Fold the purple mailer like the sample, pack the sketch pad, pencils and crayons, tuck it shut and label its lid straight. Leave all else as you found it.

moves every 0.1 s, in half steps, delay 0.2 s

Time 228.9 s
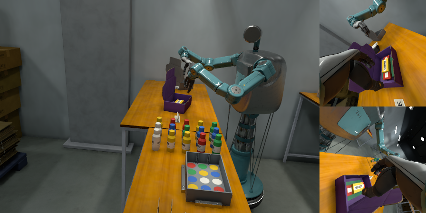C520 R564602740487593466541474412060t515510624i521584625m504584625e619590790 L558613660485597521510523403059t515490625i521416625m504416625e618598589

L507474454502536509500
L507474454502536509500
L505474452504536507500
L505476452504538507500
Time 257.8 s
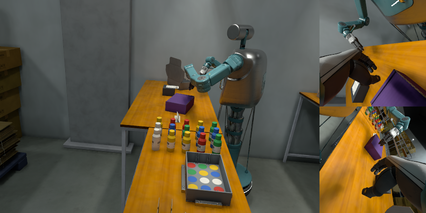C520 R605630797474596510449495414060t515510624i521584625m504584626e688614835 L576630730490597522445513417020t515471625i521436625m504436625e578595632

L499500499 B505451480
B504459483
B503467486
B503477490
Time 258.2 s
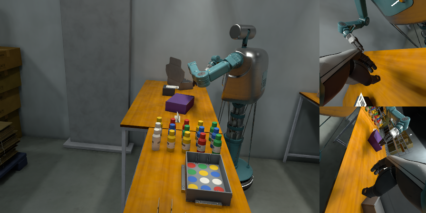C520 R621630824474596511443495418060t515510624i521584625m504584626e707614856 L588629760491597523440513421020t515471625i521436625m504436625e583595661

B502487494
hold
hold
hold
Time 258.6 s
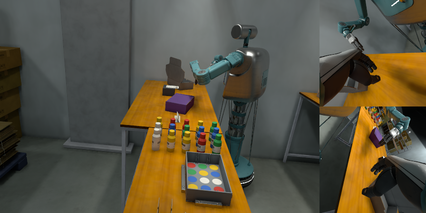C520 R629630836475596512440494420060t515510624i521584625m504584626e716614865 L594629773492597523437513423020t515471625i521436625m504436625e585595675

hold
hold
L482476510507488502500
L462452521517476504500
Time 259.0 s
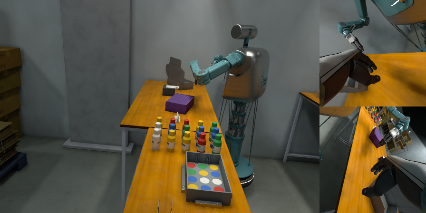C520 R629630836475596512440495420060t515510624i521584625m504584626e715614865 L593629773492597524437513423020t515471625i521436625m504436625e585595675

L453442526520470504500
L453444526520468504500
L453444526520470504500
L458446525521470505500
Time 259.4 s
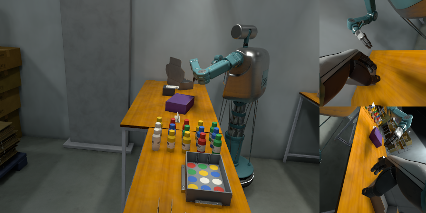C520 R629630836475596512440495420060t515510624i521584625m504584626e716614865 L587621777486594531448520417020t515471625i521436625m504436625e585593673

L466466520521470505500
L474488513520470504500
L480502508520470504500
L484506506520470504500
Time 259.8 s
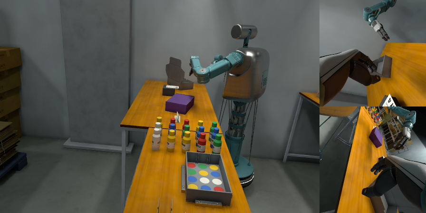C520 R629630836475596512440495420060t515510624i521584625m504584626e716614865 L578611782475588540467531411020t515471625i521436625m504436625e585592673

L487510506518470505500
L487510506520470507500
L487508506521470505500
L484508506520468504500
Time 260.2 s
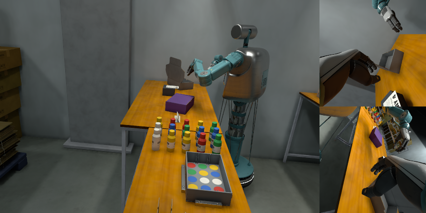C520 R629630836475596512440495420060t515510624i521584625m504584626e716614865 L574612784464582545486543411020t515471625i521436625m504436625e589597670

L484510506520468504500
L484510506520470507500
L484508506520470507500
L484508506518468505500
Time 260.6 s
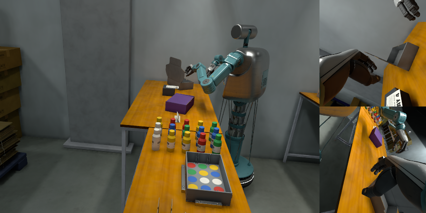C520 R629630836475596512440495420060t515510624i521584625m504584626e716614865 L570613785451574547504556417020t515471625i521436625m504436625e598612673

L485510508520468504500
L484510509520470504500
L484510509518470505500
L484508506520468507500
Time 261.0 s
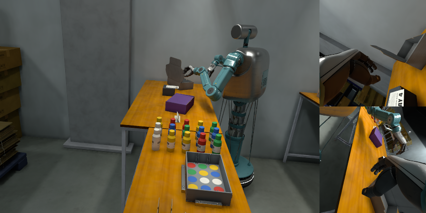C520 R629630836475596512440495420060t515510624i521584625m504584626e716614865 L566615787439565545520567429020t515471625i521436625m504436625e612628682

L484510506520468507500
L485512508518470505500e579528566
L487514506520470504500e571518563
L490522504520468504500e576512560
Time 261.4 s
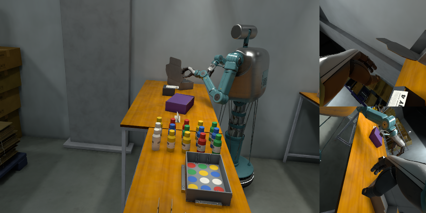C520 R629630836475596512440495420060t515510624i521584625m504584626e715614865 L562617788427557538532578446020t515471625i521436625m504436625e631639696

L500544497518468505500e588506555
L509564492518470505500e579500536
L513576488518470505500e540498512
L513574488518470505500e496500496
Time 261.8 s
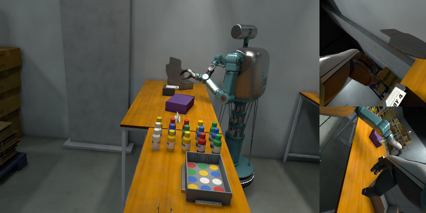C520 R629630836475596512440495420060t515510624i521584625m504584626e716614865 L560622788418550528540585466020t515471625i521436625m504435625e648641708

L513570488521470505500e469502496
L512564489518472505500e463502504
L507540493511482503500e477500507
L502514496
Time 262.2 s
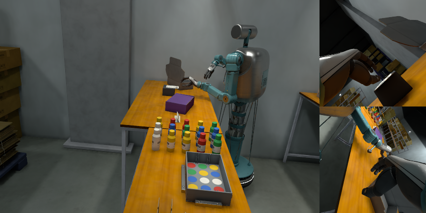C520 R629630836475596512440495420060t515510624i521584625m504584626e715614865 L563638785412544516543589487020t515471625i521436625m504435625e650641709

hold
hold
hold
hold
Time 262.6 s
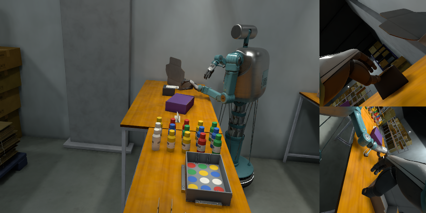C520 R629630836475596512440495420060t515510624i521584625m504584626e716614865 L564643784410542511542591495020t515471625i521436625m504435625e647641710

hold
L499498499
hold
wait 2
L474508502e465500500
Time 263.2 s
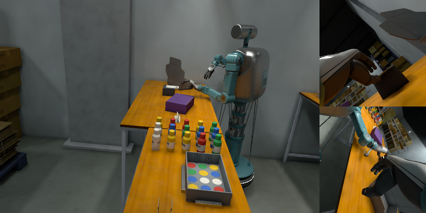C520 R629630836475596512440495420060t515510624i521584625m504584626e716614865 L564643784410542511542591495020t515471625i521436625m504435625e647641710

L450514505e432498500
L442510504e428494501
L455504503e442492501
L476502503e466494501
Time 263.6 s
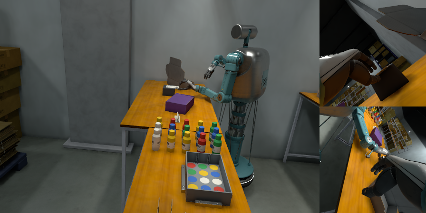C520 R629630836475596512440495420060t515510624i521584625m504584626e716614865 L557645785410542511542591495020t515471625i521436625m504436625e640641710

L493500501
hold
L500500500
Lt500496500i500502500m500503500
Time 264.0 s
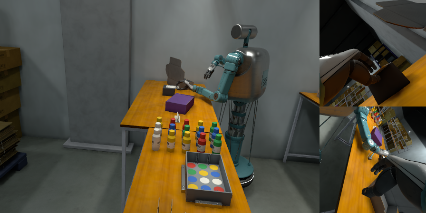C520 R629630836475596512440495420060t515510624i521584625m504584626e716614865 L552645785410542511542591495020t515471625i521436625m504435625e632640710

Lt500493500i500504500m500505500
Lm500505500
Lt500494500i500504500m500505500
Lt500495500i500504500m500505500
Lt500495500i500504500m500505500
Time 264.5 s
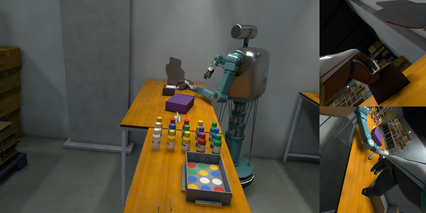C520 R629630836475596512440495420060t515510624i521584625m504584626e716614865 L552645785410542511542591494011t515466625i521439625m504440625e632640710

Lt500494500i500505500m500505500
Li500505500m500505500
L500500500500498500500t500498499i500505500m500501499
Lt501495498i500502499m500503498
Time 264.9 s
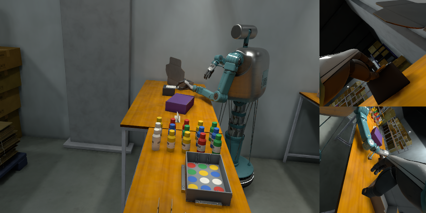C520 R629630836475596512440495420060t515510624i521584625m504584626e716614865 L552645785410542511542591494001t515460625i521444625m504445626e632640710

Lt501489496i499505498m500504498
Lt502483494i499508496m501506497
Lt502483494i499510496m501507497
hold
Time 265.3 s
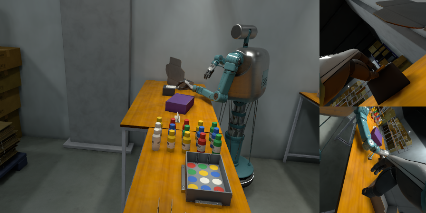C520 R629630836475596512440495420060t515510624i521584625m504584626e716614865 L552645785410542510542591495000t515459625i521446626m504446626e632640710

Lt501485494
hold
hold
Rt500505500i500494500m500494500 L514498498e496500490
Rt500511500i500488500m500489500 L529492496e491498481
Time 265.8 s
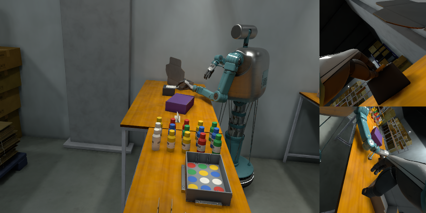C520 R629630836475596512440495420060t515510624i521584625m504584626e716614865 L552645785410542510542591495000t515457624i521446625m504446626e632640710

Rt500512500i500488500m500488500 L547478495e491498476
Rt500511500i500488500m500487500 L553462493e500498476
Rt500510500i500489500m500487500 L548446494e511502482
Rt500510500i500491500m500494500 L541428495
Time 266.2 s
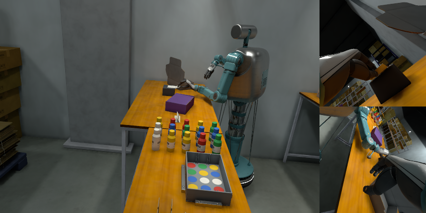C520 R629630836475596512440495420041t515518625i521574625m504575626e715614865 L557642784410542510542591495000t515456624i521446625m504446626e631640707

Rt500504500i500495500m500495500 L533412497
Rt500504500i500497500 L520406498t502487495i500510495
Rt500502499m500498499 L507438499
Rt501509497i499494498m500496498
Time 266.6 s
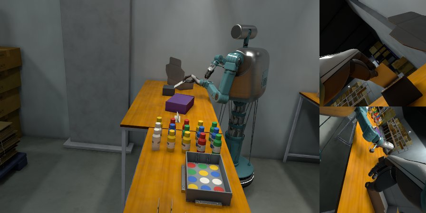C520 R629630836475596512440495420019t515529625i521562625m504564626e716615865 L567628783410543510542590495000t515456624i521446625m504446626e633640705

Rt500502500i500499500m500499500 L500498500
Rt500505499i500497499m500498500
Rt501507498i500496499m500497499
Rt500498501i500502501m500501500
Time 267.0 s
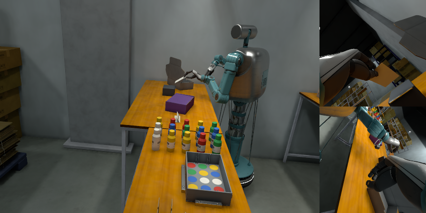C520 R629630836475596512440495420010t516535623i521558624m504560625e715615865 L568620783410543510542590495000t515456624i522446625m505446626e634641706

hold
L499502501
Ri500502500
hold
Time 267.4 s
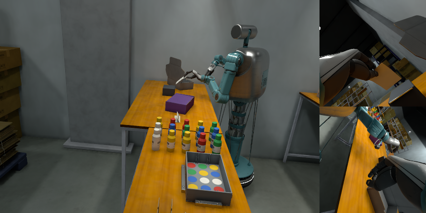C520 R629630836475596512440495420010t515535624i521559625m504560625e715614865 L568620783410542510542591495000t515456624i522446625m505446626e634641706

hold
R459496497496502493500
R418492493492504485500
R397488491491506484500
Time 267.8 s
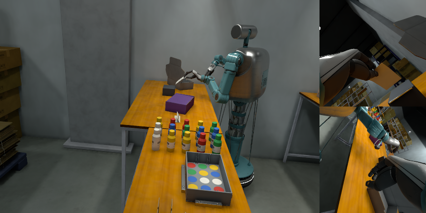C520 R629630836475596512440495420014t515533624i521561625m504561625e715614865 L568620783410542510542591495000t515456624i522446625m505446626e634641706

R399490489491506484500 Li498510496m500508496
R401490490491506484500
R403490491491506484500
R400490491492506485500
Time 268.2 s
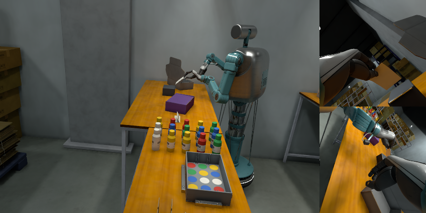C520 R610628834487599507437497422014t515533624i521561625m504561625e692612862 L567620783410542510542591495000t515456624i522446625m504446626e634641706

R407490493492506485500
R442494496
R480498499
R499500501
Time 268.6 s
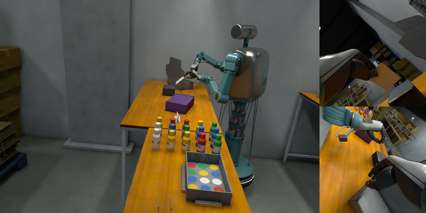C520 R590626831500600500434500425014t515533624i521561625m504561625e670603855 L567620783410542510542591495000t515456624i520446625m504447625e634641706

hold
R500500500500500500500
hold
hold
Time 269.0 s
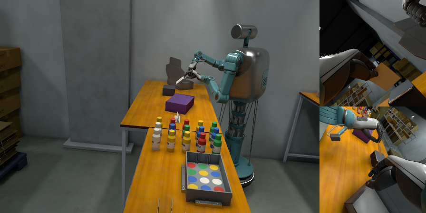C520 R588626831500600500433500425014t515533624i521561625m504561625e668601853 L568620783410542510542591495000t515456624i520446625m504447625e634641706

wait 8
Lt502488495
hold
hold
hold
hold
hold
hold
